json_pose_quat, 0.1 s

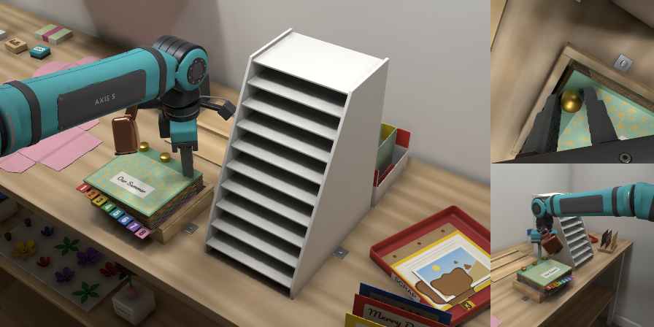R 821 -142 97, 1 0 -100, -84 -54 -1, 26. Base. Camera -3 -709 884, 69 37 -62, 46 -89 -2
{"arm": {"position": [0.821, -0.142, 0.097], "rotation": [0.003, -0.876, 0.482, -0.001], "gripper": 0.026}, "base": [0.000, 0.000, 0.000]}

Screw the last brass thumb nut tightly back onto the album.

{"arm": {"rotation": [-0.001, -0.932, 0.364, 0.000]}}
